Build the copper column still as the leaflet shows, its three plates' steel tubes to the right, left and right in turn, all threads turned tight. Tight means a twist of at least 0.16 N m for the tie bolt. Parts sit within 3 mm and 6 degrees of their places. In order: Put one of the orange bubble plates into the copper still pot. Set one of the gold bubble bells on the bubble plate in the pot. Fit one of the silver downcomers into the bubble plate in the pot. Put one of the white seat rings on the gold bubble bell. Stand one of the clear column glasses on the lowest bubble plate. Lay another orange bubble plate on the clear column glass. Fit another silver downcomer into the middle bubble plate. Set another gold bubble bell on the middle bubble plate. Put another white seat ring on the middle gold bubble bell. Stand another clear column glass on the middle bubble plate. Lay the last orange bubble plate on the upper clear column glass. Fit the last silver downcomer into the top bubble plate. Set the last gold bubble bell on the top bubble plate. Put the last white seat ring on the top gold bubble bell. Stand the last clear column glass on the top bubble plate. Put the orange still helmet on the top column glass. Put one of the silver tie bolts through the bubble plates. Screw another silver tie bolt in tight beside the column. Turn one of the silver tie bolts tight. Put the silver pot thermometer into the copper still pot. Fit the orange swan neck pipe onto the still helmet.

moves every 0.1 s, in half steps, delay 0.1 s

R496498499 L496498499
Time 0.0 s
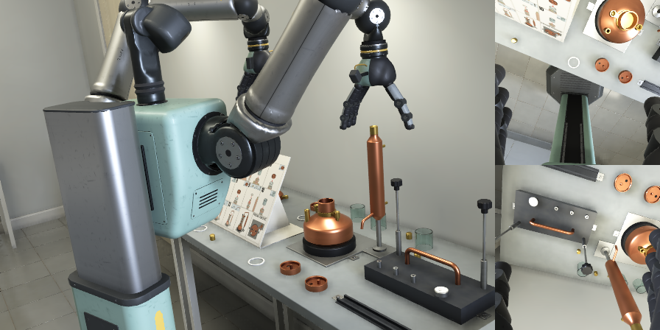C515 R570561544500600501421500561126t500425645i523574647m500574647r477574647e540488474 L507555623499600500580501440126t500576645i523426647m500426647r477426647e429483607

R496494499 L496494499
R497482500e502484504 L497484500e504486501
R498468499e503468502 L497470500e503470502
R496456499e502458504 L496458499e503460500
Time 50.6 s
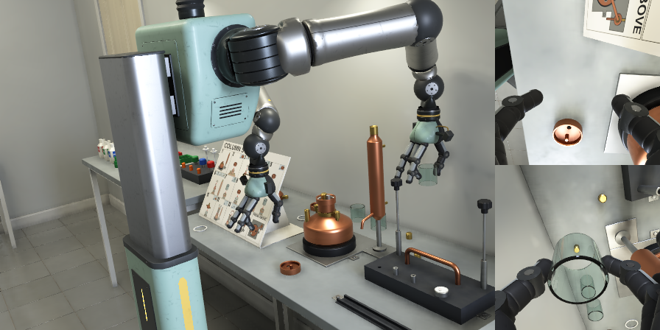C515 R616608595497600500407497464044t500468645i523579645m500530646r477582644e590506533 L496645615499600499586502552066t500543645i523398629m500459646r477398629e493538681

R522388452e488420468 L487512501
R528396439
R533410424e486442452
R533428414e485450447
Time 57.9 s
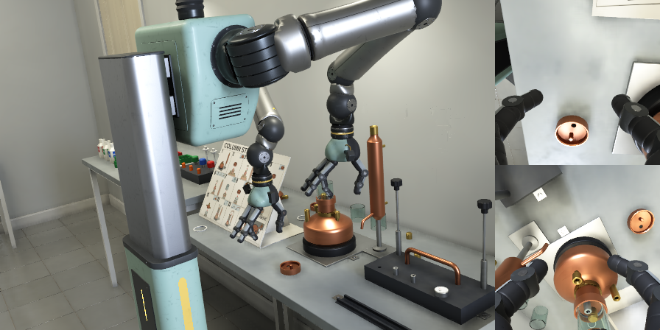C515 R555615581496600500401496490057t500462645i523602629m500537646r477603629e590500529 L500649606499600499586502551066t500543645i523398629m500459646r477398629e500543673

R529562394499540502500e502576372 L547522414
R533570407500538500500e487572377 L534522427
R542574425500538500500e480564396 L520518451
R552578439500536500500e476556417 L511512469
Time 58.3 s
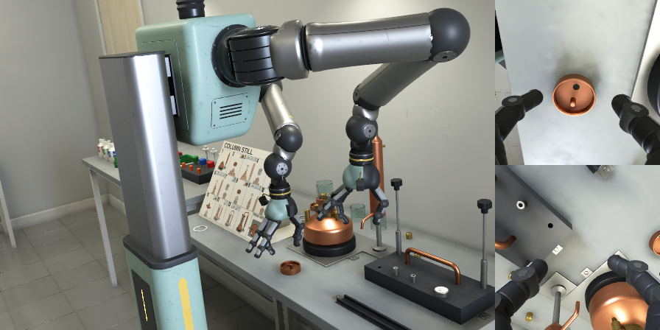C515 R562628558495600502402495520057t500462645i523602629m500537646r477603629e591517500 L511653589498600499586502551066t500543645i523398629m500459646r477398629e510549655

R555568457500526500500e479546445 L504506486
R551554469498516499500e486532470
R538538482e493520488
R524524489501502498500e498506496
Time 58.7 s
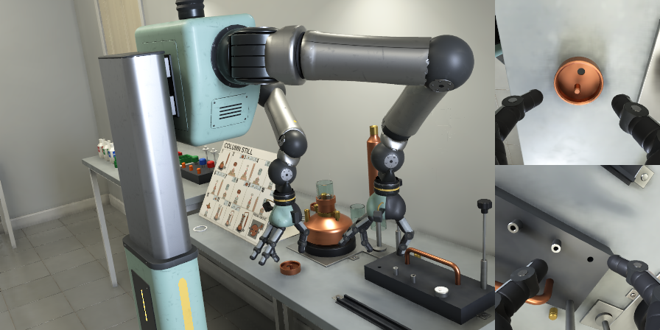C515 R574643547495600502408494540057t500462645i523602629m500537646r477603629e586527487 L513655584499600499586502552066t500543645i523398629m500459646r477398629e512551651

R509510497e500500500
R501500498500500500500e500502500
hold
hold
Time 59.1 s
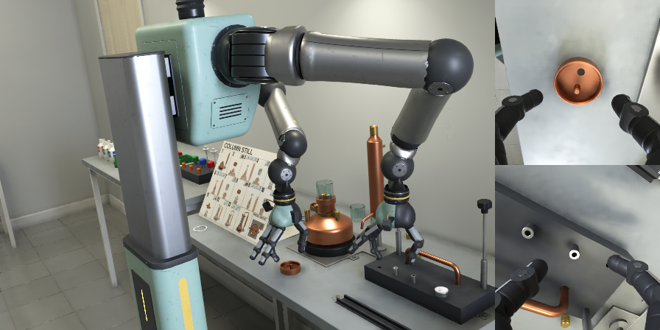C515 R578647545495600502409494541057t500462645i523602629m500537646r477603629e586528486 L513655584499600499586502551066t500543645i523398629m500459646r477398629e512551651

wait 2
R496498502
R495498504 L496500502
hold
L496498502
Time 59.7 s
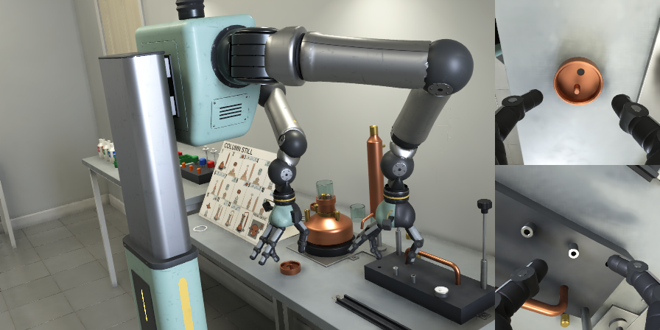C515 R578647545495600502409494541057t500462645i523602629m500537646r477603629e586528486 L513655584499600499586502551066t500543645i523398629m500459646r477398629e512551651

hold
hold
Rt500504500m500497500 L498512499
Rt500507500m500493500 L500526500
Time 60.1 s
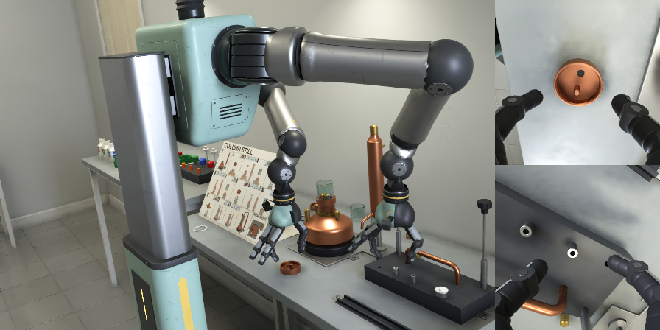C515 R578647545495600502409494541057t500462645i523602629m500537646r477603629e586528486 L512655585499600499586502551066t500543645i523398629m500459646r477398629e512551651

Rt500510500m500490500 L499534502
Rt500512500m500489500 L499536502
Rt500512500m500488500 L497530501
Rt500503499m500496499r500500501 L497518501
